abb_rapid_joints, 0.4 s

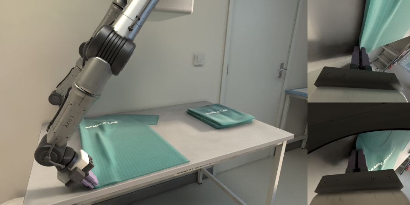R joints 30 10 14 13 -9 -79 77, 349 -370 24, -58 0 -82, -82 0 58, 4. L joints 41 16 -107 32 101 -67 -74, 350 254 23, -57 0 -82, -82 0 57, 4. Torso joints 662. Base. Camera 390 831 449, -40 -87 -28, -91 41 0
T_ROB_R: MoveAbsJ [30.5,9.8,14.0,12.8,-9.0,-78.6,77.4], vmax, fine, tool0;
T_ROB_R: g_MoveTo 3.9;
T_ROB_L: MoveAbsJ [40.6,15.9,-106.9,31.8,100.7,-67.3,-74.1], vmax, fine, tool0;
T_ROB_L: g_MoveTo 4.2;
Set_torso [662.1];
Set_base [0.0,0.0,0.0];

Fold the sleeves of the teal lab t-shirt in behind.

T_ROB_R: MoveAbsJ [31.3,10.0,13.9,10.9,-9.1,-77.6,77.5], vmax, fine, tool0;
T_ROB_R: g_MoveTo 0.0;
T_ROB_L: g_MoveTo 0.0;
Set_base [-1.9,0.0,0.0];
